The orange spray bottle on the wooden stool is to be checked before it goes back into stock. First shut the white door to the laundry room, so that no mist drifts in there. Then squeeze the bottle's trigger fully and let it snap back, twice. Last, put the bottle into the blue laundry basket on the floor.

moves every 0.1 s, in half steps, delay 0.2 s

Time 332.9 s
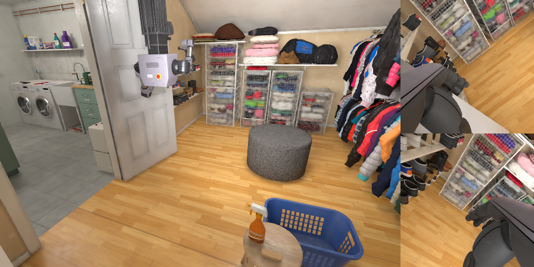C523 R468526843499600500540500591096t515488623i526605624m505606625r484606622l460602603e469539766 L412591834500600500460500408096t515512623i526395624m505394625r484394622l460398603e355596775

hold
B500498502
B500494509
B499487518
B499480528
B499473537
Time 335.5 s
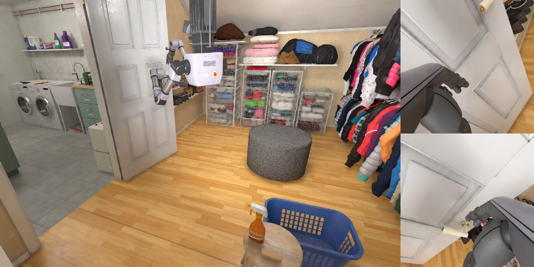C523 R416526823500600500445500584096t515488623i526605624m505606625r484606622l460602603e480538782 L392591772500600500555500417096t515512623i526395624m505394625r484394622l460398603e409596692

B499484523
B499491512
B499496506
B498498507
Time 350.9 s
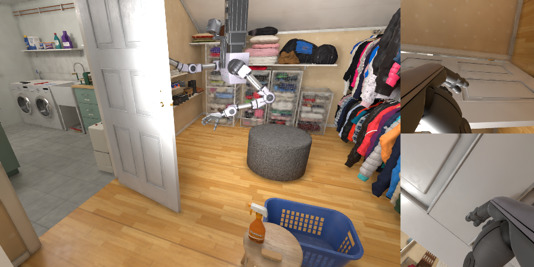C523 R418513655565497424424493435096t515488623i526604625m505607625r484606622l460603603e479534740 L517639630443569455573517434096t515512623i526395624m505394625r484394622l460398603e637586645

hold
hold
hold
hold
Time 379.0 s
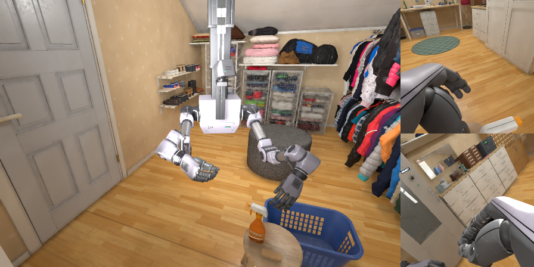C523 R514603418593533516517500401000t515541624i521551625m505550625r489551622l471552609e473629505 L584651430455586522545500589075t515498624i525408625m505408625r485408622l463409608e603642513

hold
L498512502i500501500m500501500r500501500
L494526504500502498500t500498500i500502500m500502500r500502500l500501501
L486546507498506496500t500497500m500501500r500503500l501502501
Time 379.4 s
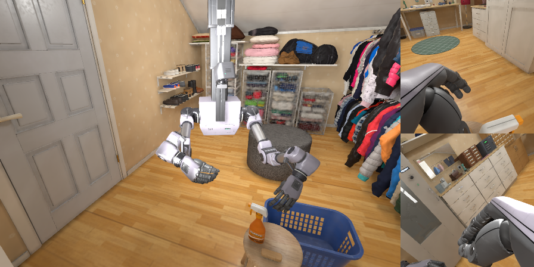C523 R514604418593533516517500401000t515541624i521551625m505550625r489551622l471552609e473631505 L584652430455586522545500589075t515498624i525408625m505408625r485408622l463409608e603644513

L481560509498508496500t500487500i500506500m500503500r500505500l501504501
L479568514t500497500i500503500m500503500r500503500
L477570516500504498500t500496500i500503500r500504500l501504500
L475564516t501484499i499510500m500507500r500503500l501503500
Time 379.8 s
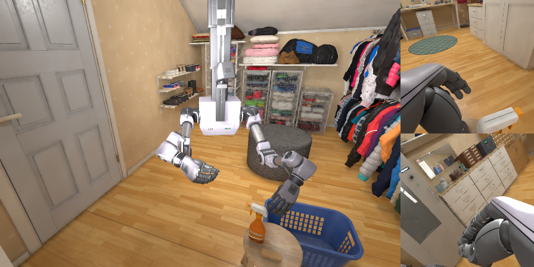C523 R514604418593533516517500401000t515541624i521551625m505550625r489551622l471552609e473631505 L582661431457588523548500588068t515493624i524411625m505410625r485411622l463411609e601648515

L473558514t500498500i500503500m500503500
L473556514t500501500i500503500m500505500r500504500l501503500
L475552514t499504500i500501500m500501500
L481542511
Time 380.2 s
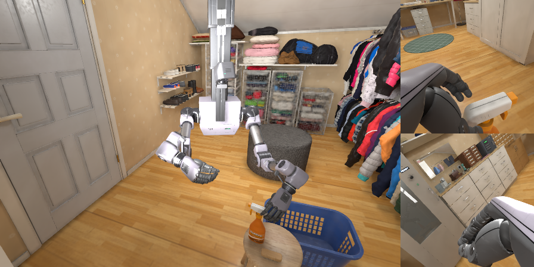C523 R514604418593533516517500401000t515541624i521551625m505550625r489551622l471552609e473631505 L577675435459588524549500587049t516482624i524419625m505416625r486415622l464416609e597655520

L488528507m500501500
Ri500498499 L494514502t500501500m500503500r500501500l500501500
hold
hold
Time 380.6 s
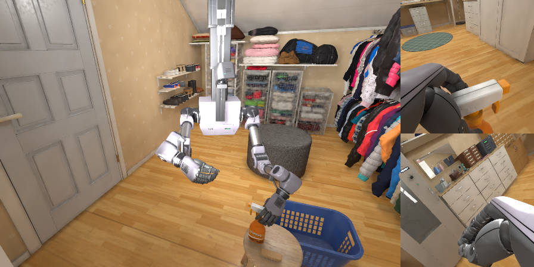C523 R514604418593533516517500401000t515541624i521551625m505550625r489551622l471552609e473631505 L573683437459588524549500587052t515486624i524420625m505417625r486419622l465418609e594660523

hold
Lt500497500i500503500m500503500r500503500l501503500
Lt500495500i500505500m500505500r500505500l501505500
Li500505500m500505500r500505500l501505500
Lt500496500i500505500m500505500r500505500l501505500
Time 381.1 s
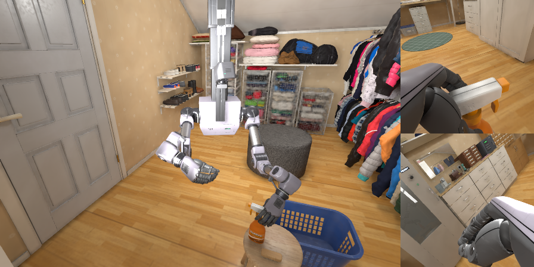C523 R514604418593533516517500401000t515541624i521552625m505550625r489551622l471552609e473631505 L572684437459588524549500587048t515485624i523421625m505421625r486421622l465421609e594660524

Lt500496500i500505500m500505500r500505500l501505500
Lt500496500i500505500m500505500r500505500l501505500
Lt500496500i500505500m500505500r500505500l501505500
Lt500496500i500505500m500505500r500505500l501505500
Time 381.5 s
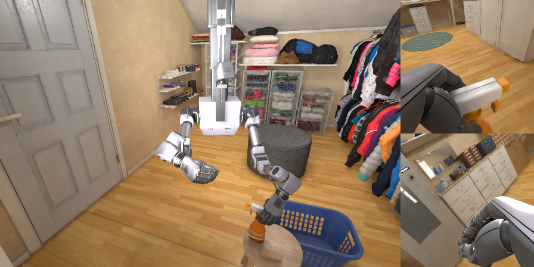C523 R514604418593533516517500401000t515541624i521552625m505550625r489551622l471552609e473631505 L572684437459588524549500587036t515480624i523428625m505428625r487427622l467428609e594660524

Lt500496500i500505500m500505500r500505500l501505500
Lt500496500i500501500m500505500r500505500l501505500
Lt500499500i500502500m500501500r501506500l501505500
L500502502t501482495i499510497m500504498
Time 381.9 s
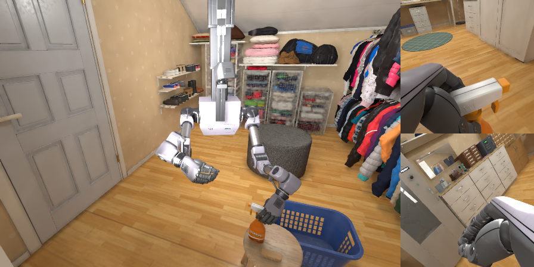C523 R514604418593533516517500401000t515541624i521552625m505550625r489551622l471552609e473631505 L572684437459588524549500587028t515477625i522432626m505434626r488434622l468434609e594660524

Lt503467488i498519494m500508496
Lt505457480i498524491m500512495
Ri500497499 Lt506459481
Lt507459481i498526490m500515495r500502500l500501500
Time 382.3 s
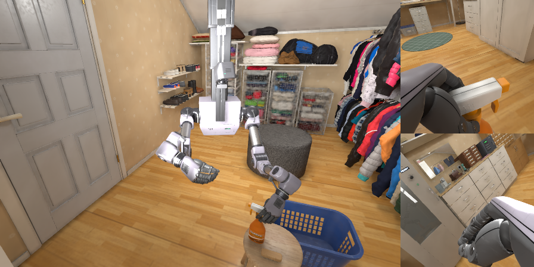C523 R514604418593533516517500401000t515541624i521552625m505550625r489551622l471552609e473631505 L572684437459588524549500587025t514473624i522433626m505434625r488439622l469438609e594660524

Rt501504499 Lt507460481m500515494
Ll500501500
hold
L500496500
L500484500
L500466498
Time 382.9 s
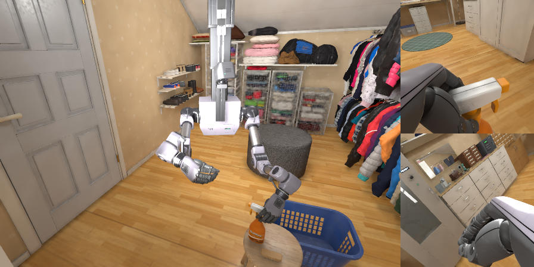C523 R514604418593533516517500401000t515542624i521552625m505550625r489551622l471552609e473631505 L572684437459588524549500587024t514472624i522433626m505434625r488441622l469439609e594660524

L500442496
L497424492498496500500
L493418488498492500500
Rt500503499 L487414485500488500500
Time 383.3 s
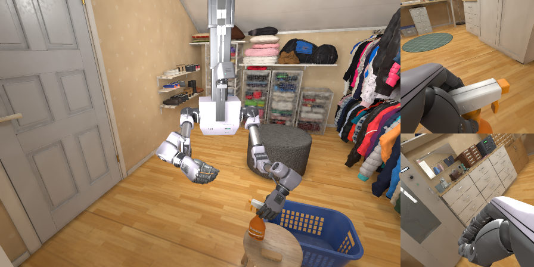C523 R514604418593533516517500401000t515542624i521552625m505550625r489551622l471552609e473631505 L572676437459588523549500587024t513472624i522433626m505433626r488441622l469439609e594659523

L485416483502484500500t509460481
L482412479500482500500
Rt501503499 L480410477500480500500
L480412479500482500500
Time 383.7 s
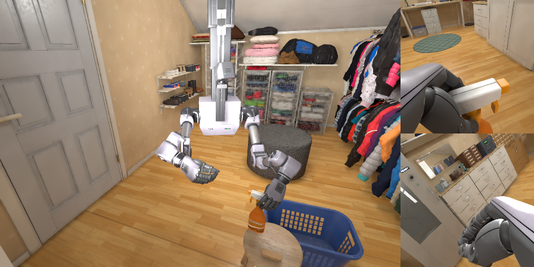C523 R514604418593533516517500401000t514541624i521552625m505550625r489551622l471552609e473631505 L569659434457588519540500592024t514473624i522433626m505434626r488441622l469439609e591654518

L480410479500482500500
L480412479500480500500
L480414479500480500500
L480414479498480500500
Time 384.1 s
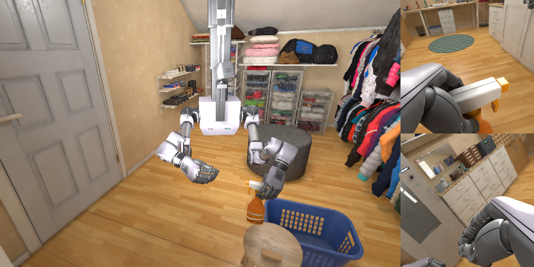C523 R514605418593533516517500401000t515541624i521551625m505550625r489551622l471552609e473631505 L566643430455588514529500596024t514473624i522432626m505434625r488441622l469439609e586646513

L480410477498480500500
R504500500 L480412479500482500500
R512498499 L480410479500482500500
R528498500 L480416479500482500500
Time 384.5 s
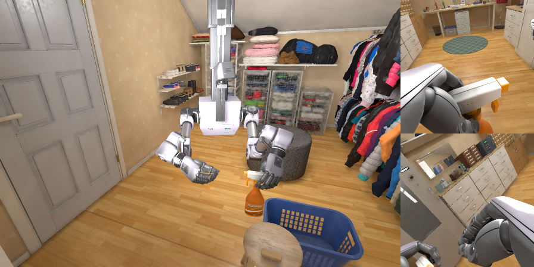C523 R514605418593533516517500401000t515541624i521551625m505550625r489551622l471552609e473631505 L561625426453588506514500599024t514473624i522432626m505434625r488441622l469439609e579635508

R544496501500498498500 L483420481500482500500
R556496502 L487436485500486500500
R558496502500498498500 L491456491498490500500
R552498502 L496474494498494500500
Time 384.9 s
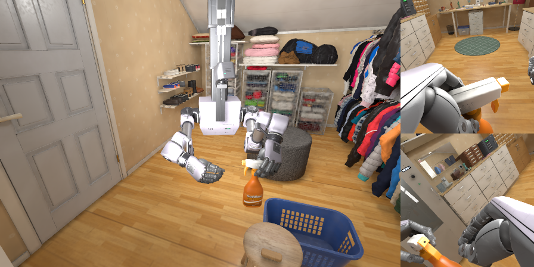C523 R521604418593533516517500402000t515541624i521551625m505550625r489551622l471552609e477631505 L557606421453588500500500600024t514473624i522432626m505434625r488441622l469439609e574621504

R536498501 L498488498
R520498501500498500500
L500496498500500500500
L500496498
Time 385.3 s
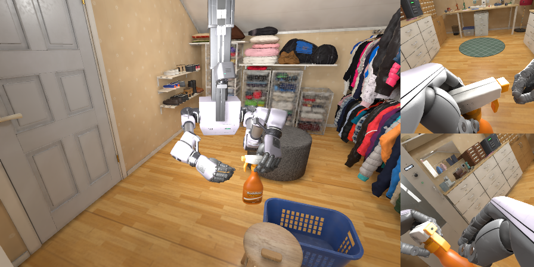C523 R531604419593532517518500402000t515541624i521551625m505550625r489551622l471552609e484631505 L556601420453588498496500600024t514473624i522432626m505434625r488441622l469439609e573616503

Lt509460481i498527489
hold
R506500500500502500500
R516502501500506500500
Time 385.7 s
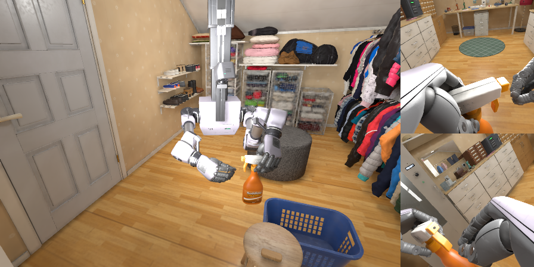C523 R531603419593532518519500402000t515541624i521551625m505550625r489551622l471552609e485631505 L556601420453588498496500600024t515473624i522432626m505434625r488441622l469439609e573616503

R528502504500508500500
R536502505500508498500
R538502503500506498500
R536500499
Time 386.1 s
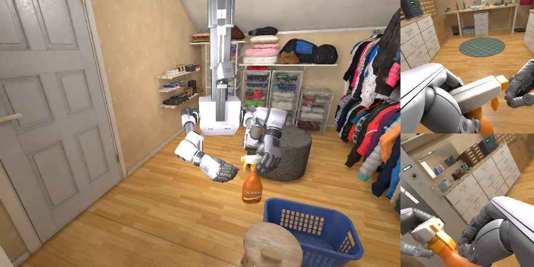C523 R535604419594532514515500401000t515541624i521551625m505550625r489551622l471552609e488632506 L556601420453588498496500600024t517473624i522432626m505435625r488441622l469439609e573616503

R534498497
R536498499500500500500i500499500
R536498501
R534498501
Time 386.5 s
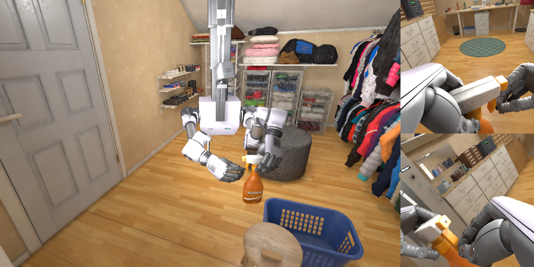C523 R541604419594531512513500401000t514540624i521550625m505550625r489551622l471552609e494633508 L556601420453588498496500600024t516473624i522433626m505434625r488441622l469439609e573616503

R528496500t501504499
Ri500502501
hold
Rt501505498i500504501
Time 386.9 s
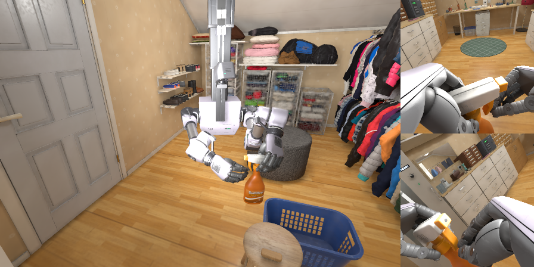C523 R545605418594532511512500401000t514539624i520547624m505549625r489551622l471552609e497633508 L558601420454589497495501600024t514473624i522433625m505434625r488441622l469439609e574616503

hold
R510494503t501505498
R500494504
R482494503t501504499
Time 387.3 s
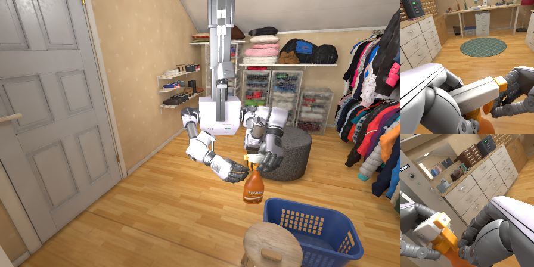C523 R545605418594532511512500401000t513538624i520547623m505549625r489551622l471552609e497633508 L558601420453588497495501600024t514473624i522433625m505434625r488441622l469439609e574616503

R462494503
R456496503t501503499
R464498503i500502501
R476500500
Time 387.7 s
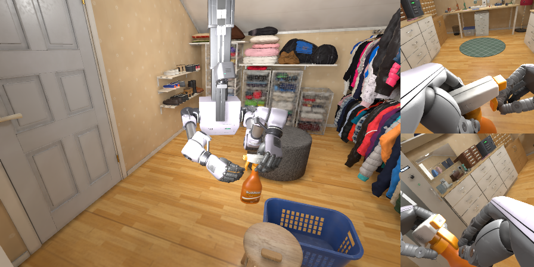C523 R541604419594531512512500401000t513539624i521549624m505550625r489551622l471552609e493634508 L557601420453588498496500600024t515473624i522433625m505434625r488441622l469439609e573616503

Rt500503499
R500498498i500499499
R508500499
R516500499i500499500
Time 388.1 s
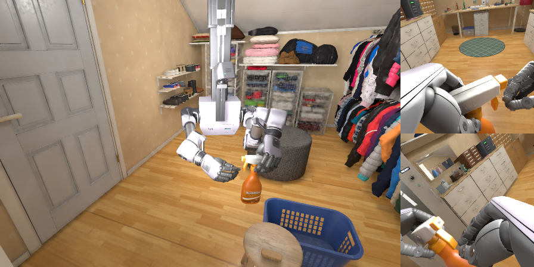C523 R535604419594531512513500401000t514540623i521552625m505550625r489551622l471552609e490634507 L556601420453588498496500600024t517473624i522433626m505435625r488441622l469439609e573616503

R524500498 Lt505459481
R528498498i500498500
R528498500t500503500
R530498500
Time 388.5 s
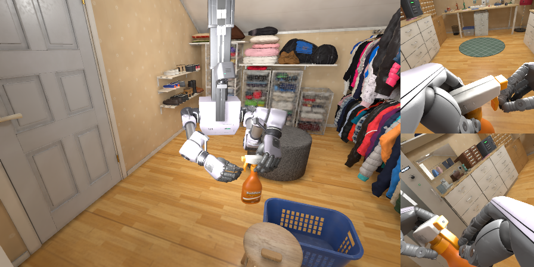C523 R539604419594531512513500401000t514540623i521550625m505550625r489551622l471552609e492634508 L556601420453588498496500600024t515473624i522433626m505435625r488441622l469439609e573616503

R534498499
R532496500
R528496500
R524496502 L490500501
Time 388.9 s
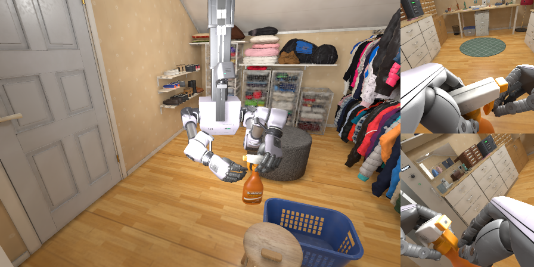C523 R544604419594532512512500401000t513539624i520548624m505550625r489551622l471552609e495633508 L557601420453588498495500600024t513473624i522433625m505434625r488441622l469439609e573616503

Rt501505498
Rt501505498i500504501 Lt512460481i498526490m500516493
Rt501505498
Ri500505502
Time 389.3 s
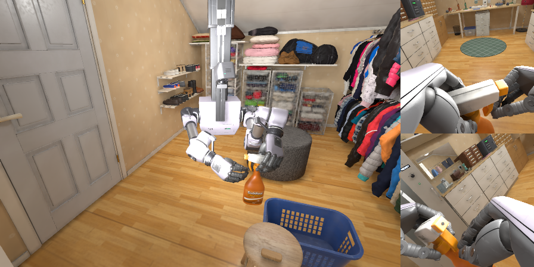C523 R545605419594532512512500401000t512538624i520546623m505550625r489551622l471552609e497633508 L558601420453588497495501600024t511472624i522433625m505433625r488441622l469439609e574616503

R508494501
R496494502t501504499 Lt513460481
R474496504i500505502
R448496504
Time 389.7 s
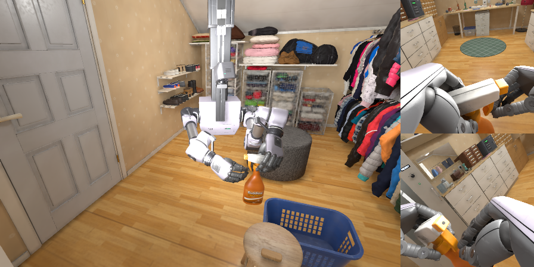C523 R545605419594532512512500401000t512538624i520547624m505550625r489551622l471552609e497633508 L557601420453588497495501600024t512473624i522433625m505433625r488441622l469439609e574616503

R428498503
R418500502
R416502500t500503499 Lt505459481i498528489m500512495
R416500500i500499499
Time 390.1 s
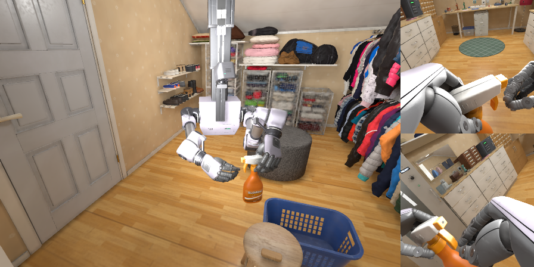C523 R535604419594531512513500401000t513540624i521551625m505550625r489551622l471552609e490634507 L556601420453588498496500600024t518473624i522432626m505436624r488441622l469439609e573616503

R430500501
R450500502
R474500500i500499500 Lt503459481
R488500499t500503499
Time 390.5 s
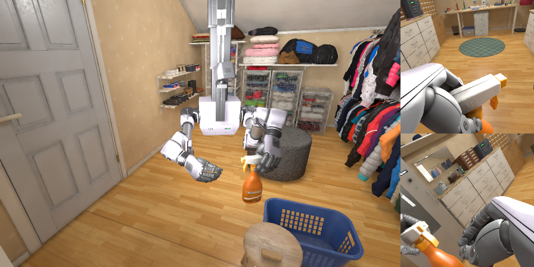C523 R517604420594531512513500401000t513540624i521551625m505550625r489551622l471552609e477636507 L556602420453588498496500600024t519473624i522432626m505436625r488441622l469439609e573616503

hold
hold
hold
Ri500498500 B500505500
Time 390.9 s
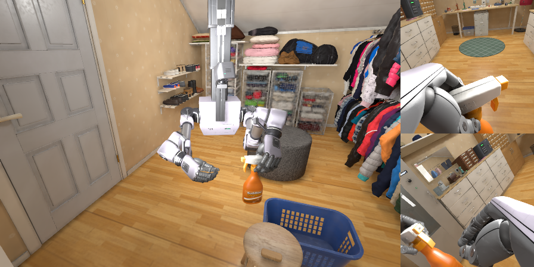C523 R515605420594531512513500401000t513540623i521551625m505550625r489551622l471552609e474636507 L556602420453588498496500600024t516473624i522432626m505435625r488441622l469439609e573616503

B501513499
Ri500498499 B503523499
Rt500504500 B504533498
B505542498
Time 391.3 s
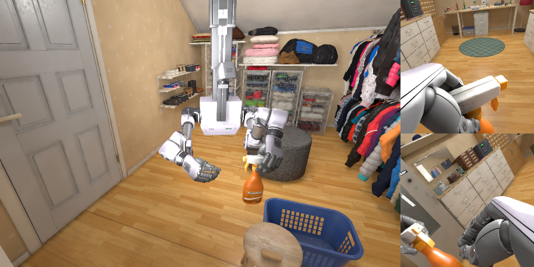C523 R517605420594531512513500401000t513540623i521550625m505550625r489551622l471552609e476636507 L558602420453588498496500600024t516473624i522432626m505435625r488441622l469439609e575616503

B506549497
B507555497
B508560497
B508565497
